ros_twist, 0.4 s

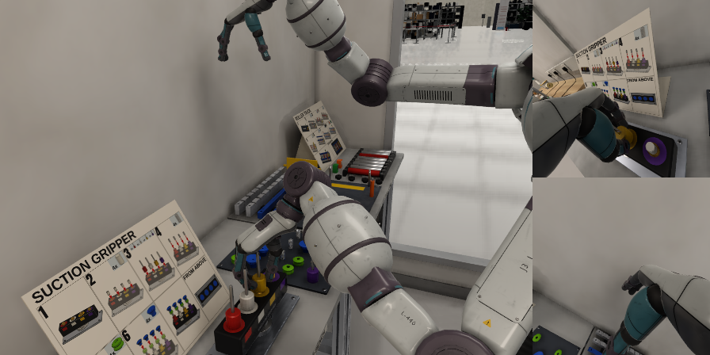R 835 -53 583, 0 0 -100, 100 0 0, 119, tips 21 -14 152, 30 130 154, 6 130 155. L 625 329 116, -1 0 -100, -70 -72 0, 22, tips 21 -37 153, 34 -79 154, 9 -79 154. Base. Camera 262 1032 670, 40 -84 -36, -91 -42 -4

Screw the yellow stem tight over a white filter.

right_twist: {linear: {x: 0.000, y: 0.000, z: 0.000}, angular: {x: 0.00, y: 0.00, z: 0.00}}
right_gripper: {position: 0.119}
right_thumb: {thumb_x: 0.000, thumb_y: 0.000, thumb_z: 0.000}
right_index: {index_x: 0.000, index_y: 0.000, index_z: 0.000}
right_middle: {middle_x: 0.000, middle_y: 0.000, middle_z: 0.000}
left_twist: {linear: {x: -0.002, y: 0.000, z: -0.001}, angular: {x: 0.00, y: -0.01, z: -0.44}}
left_gripper: {position: 0.006}
left_thumb: {thumb_x: 0.002, thumb_y: -0.018, thumb_z: -0.007}
left_index: {index_x: -0.003, index_y: 0.009, index_z: -0.003}
left_middle: {middle_x: -0.001, middle_y: 0.011, middle_z: -0.002}
cmd_vel: {linear: {x: 0.000, y: 0.000}, angular: {z: 0.000}}
